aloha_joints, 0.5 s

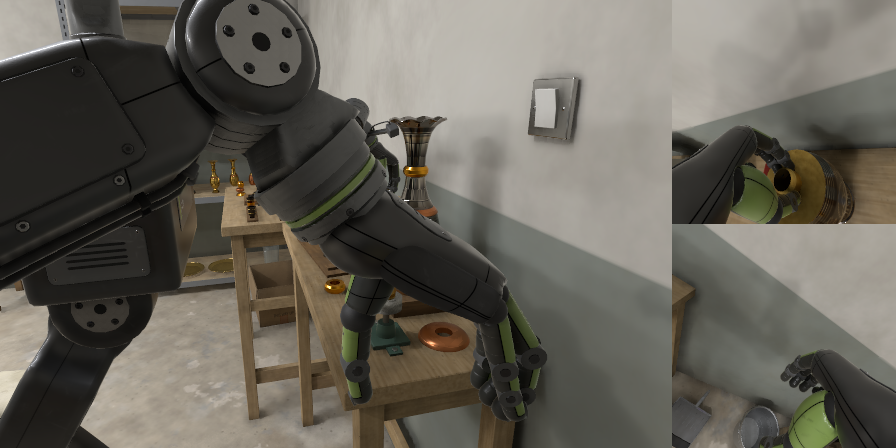R joints 105 115 -81 140 -98 79 -146, 287 -414 244, 0 0 -100, 99 -17 0, 69, tips 15 5 125, 21 89 126, 4 89 125, -12 90 122, -27 89 109. L joints 90 63 -87 101 56 -81 72, 540 369 184, -1 0 -100, -85 -53 1, 22, tips 15 -28 124, 24 -64 125, 6 -65 125, -9 -40 63, -21 -40 56. Torso joints 448. Base. Camera 178 -633 429, 22 93 -30, 97 -23 -2
[1.566, 1.096, -1.522, 1.760, 0.972, -1.405, 1.264, 0.23, 0.015, -0.028, 0.124, 0.024, -0.064, 0.125, 0.006, -0.065, 0.125, -0.009, -0.040, 0.063, -0.021, -0.040, 0.056, 1.837, 2.010, -1.421, 2.437, -1.706, 1.372, -2.544, 0.72, 0.015, 0.005, 0.125, 0.021, 0.089, 0.126, 0.004, 0.089, 0.125, -0.012, 0.090, 0.122, -0.027, 0.089, 0.109, 0.448, 0.000, 0.000, 0.000]

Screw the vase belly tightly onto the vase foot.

[1.478, 1.211, -1.433, 1.582, 1.550, -0.994, -0.003, 0.07, 0.016, -0.050, 0.118, 0.022, -0.051, 0.121, 0.006, -0.057, 0.121, -0.010, -0.041, 0.057, -0.021, -0.041, 0.053, 1.837, 2.007, -1.420, 2.437, -1.707, 1.374, -2.541, 0.72, 0.015, 0.005, 0.125, 0.021, 0.089, 0.126, 0.004, 0.089, 0.125, -0.012, 0.090, 0.122, -0.028, 0.091, 0.108, 0.448, 0.000, 0.000, 0.000]
